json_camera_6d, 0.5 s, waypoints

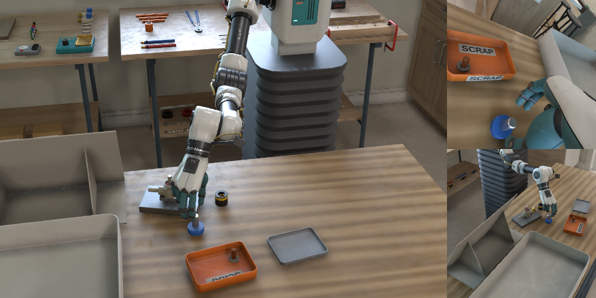R -71 151 1375, 1 84 54, -38 50 -77, 49, tips 15 15 124, 23 79 126, 6 79 125, -10 40 66, -21 39 60. Base. Camera 945, 0 -84 -54
{"arm": {"position": [-0.071, 0.151, 1.375], "rotation": [0.924, 0.201, -0.324, -0.382, 0.504, -0.775], "gripper": 0.049, "thumb": [0.015, 0.015, 0.124], "index": [0.023, 0.079, 0.126], "middle": [0.006, 0.079, 0.125], "ring": [-0.010, 0.040, 0.066], "little": [-0.021, 0.039, 0.060]}, "base": [0.000, 0.000, 0.000]}

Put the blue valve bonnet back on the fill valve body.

{"arm": {"position": [-0.072, 0.201, 1.407], "rotation": [0.925, 0.200, -0.323, -0.379, 0.507, -0.774], "gripper": 0.048, "thumb": [0.015, 0.015, 0.124], "index": [0.024, 0.079, 0.125], "middle": [0.006, 0.078, 0.125], "ring": [-0.010, 0.041, 0.066], "little": [-0.021, 0.039, 0.060]}, "base": [0.000, 0.000, -0.001]}
